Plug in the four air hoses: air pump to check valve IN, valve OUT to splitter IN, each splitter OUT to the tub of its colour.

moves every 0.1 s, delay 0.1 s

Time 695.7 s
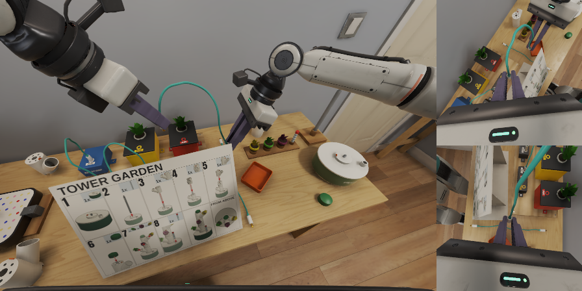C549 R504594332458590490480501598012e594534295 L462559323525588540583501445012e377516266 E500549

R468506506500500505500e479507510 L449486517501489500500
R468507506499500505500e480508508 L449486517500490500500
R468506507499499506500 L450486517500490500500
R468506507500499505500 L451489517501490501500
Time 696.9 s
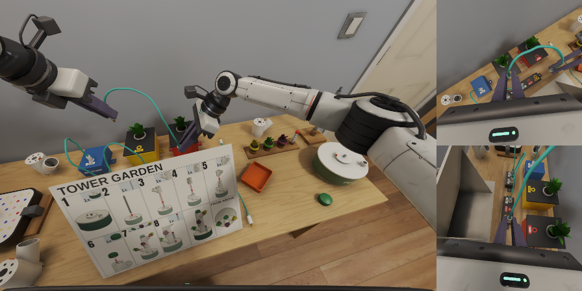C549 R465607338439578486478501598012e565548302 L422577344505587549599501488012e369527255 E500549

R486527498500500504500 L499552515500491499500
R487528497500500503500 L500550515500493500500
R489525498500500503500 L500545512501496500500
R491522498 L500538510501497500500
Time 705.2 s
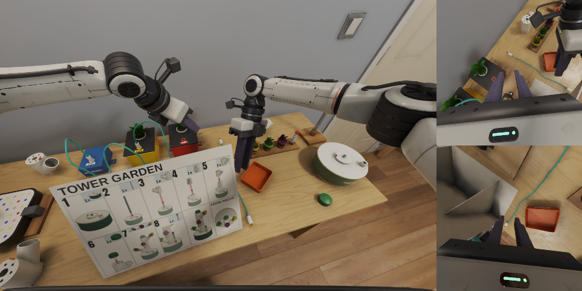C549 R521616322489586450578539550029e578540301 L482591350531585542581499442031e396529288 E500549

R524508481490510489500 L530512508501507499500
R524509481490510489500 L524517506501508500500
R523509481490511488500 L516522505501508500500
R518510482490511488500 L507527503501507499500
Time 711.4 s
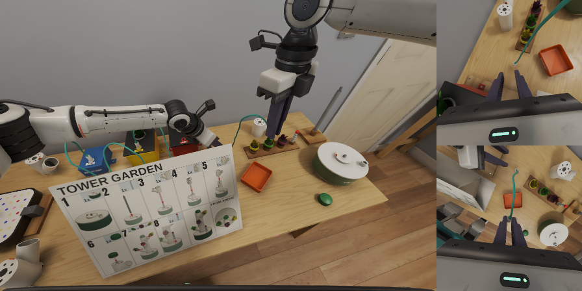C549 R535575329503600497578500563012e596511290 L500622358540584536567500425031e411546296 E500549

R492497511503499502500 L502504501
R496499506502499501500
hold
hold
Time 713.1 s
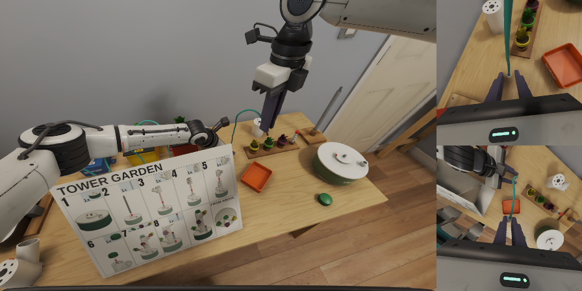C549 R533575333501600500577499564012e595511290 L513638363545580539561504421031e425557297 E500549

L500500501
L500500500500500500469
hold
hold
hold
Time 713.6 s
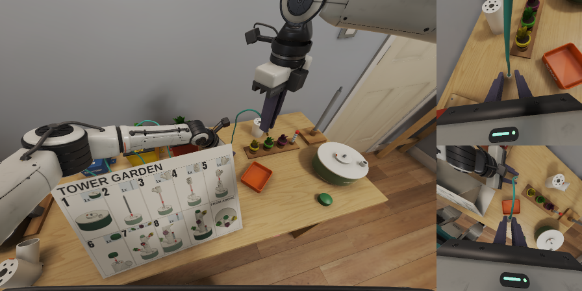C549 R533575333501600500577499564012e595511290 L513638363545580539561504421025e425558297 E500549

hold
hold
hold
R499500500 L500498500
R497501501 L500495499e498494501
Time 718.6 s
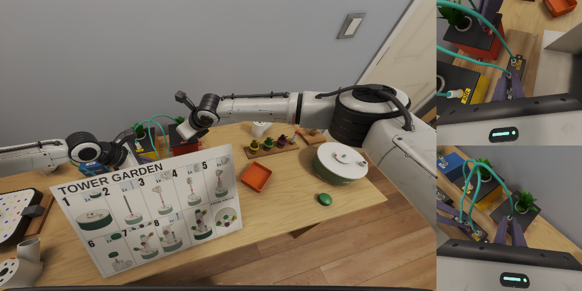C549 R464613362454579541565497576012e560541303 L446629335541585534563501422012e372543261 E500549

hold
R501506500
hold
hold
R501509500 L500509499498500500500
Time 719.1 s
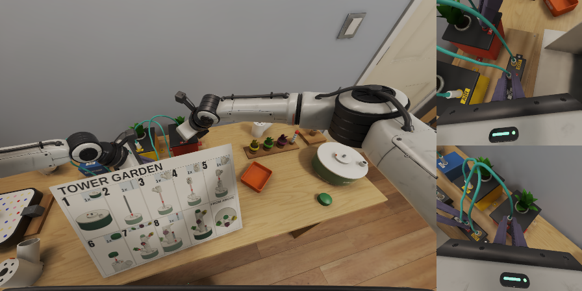C549 R464614362454579541564497576012e560541303 L446630335541585534563501422012e372543261 E500549

R502513500498500498500 L499513498498500501500
R503519500497500496500 L498519496497500502500
R504525500496501495500 L497525495495500502500
R505528500496501495500 L497528494
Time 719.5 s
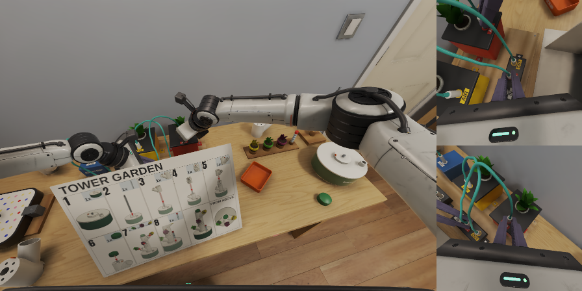C549 R463615363455579541564497576012e558543304 L446631336540585534563501422012e372544263 E500549

R506527500496501495500 L496529493495500502500
L497525494
R505524500496500495500 L497522495
R504516500497500497500 L499515497496501502500
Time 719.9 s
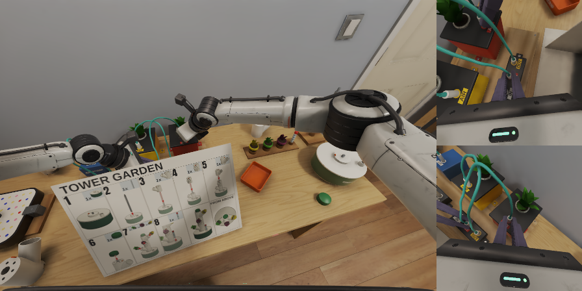C549 R463616364455579541564497576012e558543304 L446631336541585534563501422012e372545263 E500549

R502508500498500499500 L500507499498501501500
R501502500499500499500 L501502500499500500500e500496501
R500497500500500500500 L502498501500500500500
R499496500
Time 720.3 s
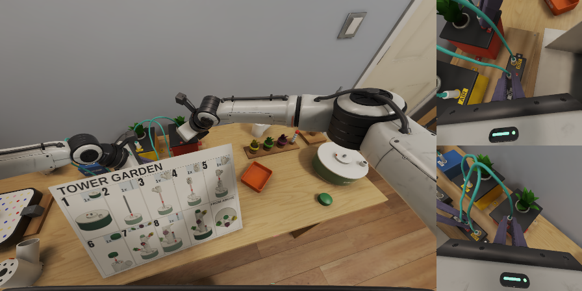C549 R464615362454579541564498577012e560542302 L446631334541585534563500422012e372543261 E500549

hold
L502497501
hold
R500499500500500500500 L500499500500500500500
hold
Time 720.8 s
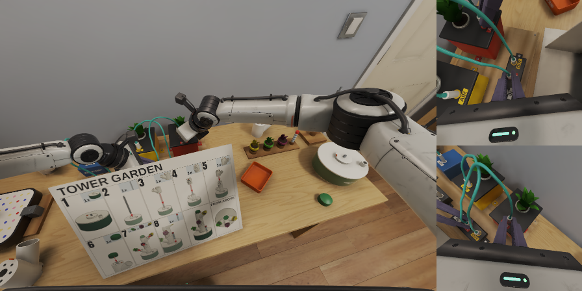C549 R464615362455579540564498577012e560542302 L446631334541585533563500422012e372543261 E500549

hold
hold
R500500500500500500500 L500500500
hold
hold
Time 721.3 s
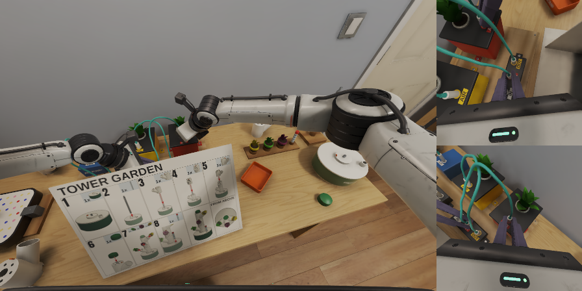C549 R464615362455580540564498577012e559542302 L446631334541585533563500422012e372543261 E500549

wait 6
R500500500500500500510 L500500500500500500513
hold
hold
hold
hold
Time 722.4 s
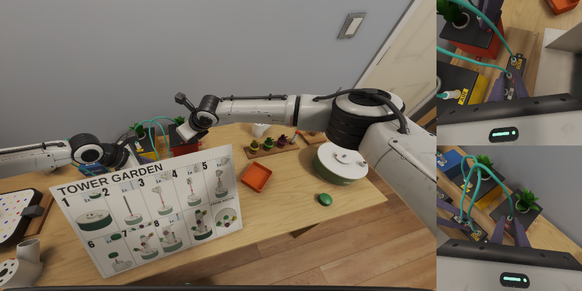C549 R464615362455580540564498577022e559542302 L446631334541585533563500422025e372543261 E500549

hold
R501498500 L500499500
R501493500501500501500 L501496500
R502487499 L501493500501500499500
R504482499 L500490499
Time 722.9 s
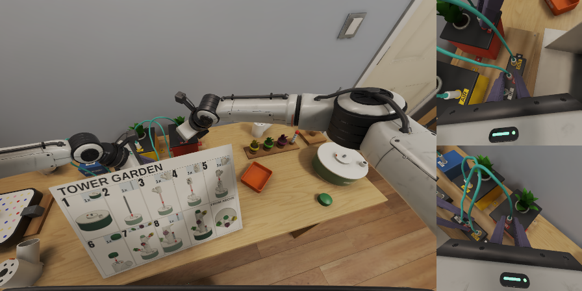C549 R464613362454579541564498577022e561541303 L446630334541585533563500422025e372543261 E500549

R509477501 L498486499
R517474504 L497482499
R525473508 L497479498
R532476512e525486497 L497479498e498496495
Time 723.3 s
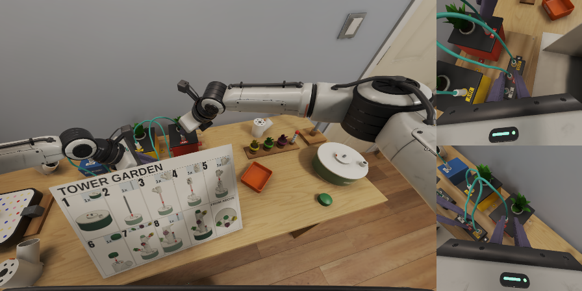C549 R470603363454579541564498577022e568535302 L445623334541584534563501422025e370541258 E500549

R532478510500500500500e526486496 L497479499e497491495
R528477501 L497479499e497492494
R520476488 L497479499
R510475474 L496479499
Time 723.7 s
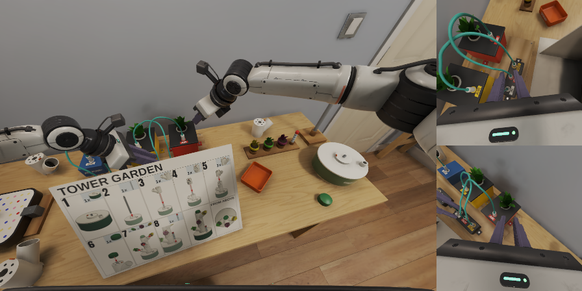C549 R483592365454579541564498576022e580529300 L444614333541585534563501422025e368538255 E500549

R502473465 L496476499
R499473460 L495472498
R498475460e510479493 L492469494
R497479466 L490468486
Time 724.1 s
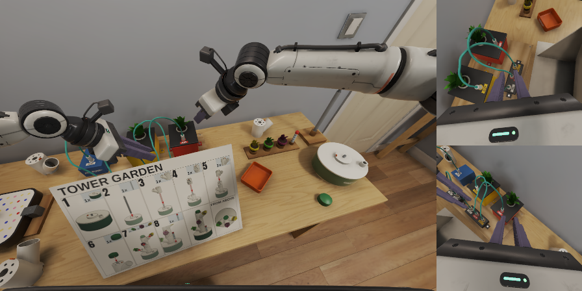C549 R484581350454578542564497576022e587521297 L442602332541585534563501422025e367535250 E500549

R497484474499500500509 L489470480499500500506
R499490484 L489477476
R499495492 L490484477
R500498497 L493490482
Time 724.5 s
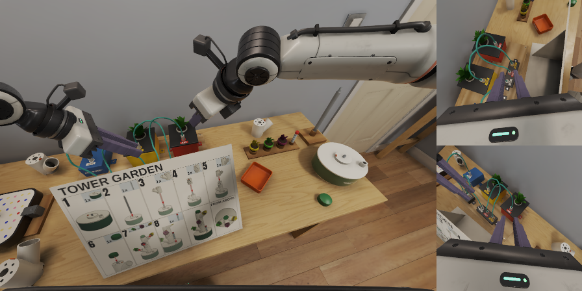C549 R483574340454579541565498576022e588517296 L437591323541585534563500422031e364534239 E500549

L496495489500501500500
L498498496
hold
L500500500
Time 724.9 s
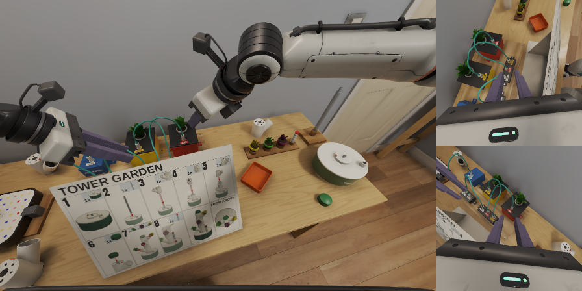C549 R483574339454579541564498576031e588517296 L435589319541585534562501422031e363534236 E500549

hold
hold
hold
hold
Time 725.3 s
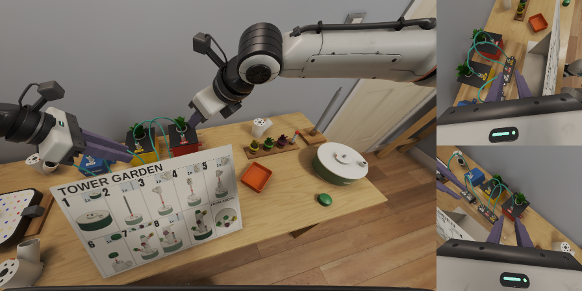C549 R483574339454579541564498576031e588517296 L435589319541585533562500422031e363534236 E500549

hold
hold
hold
hold
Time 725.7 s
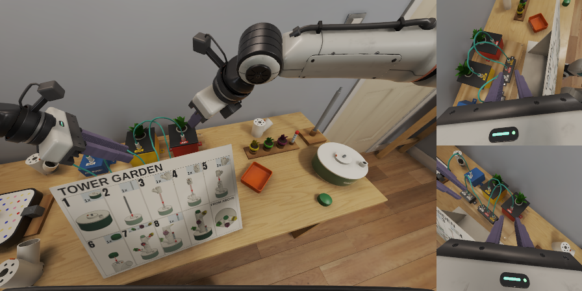C549 R483574339454579541564498576031e588517296 L435589319541585533562500422031e363534236 E500549

done
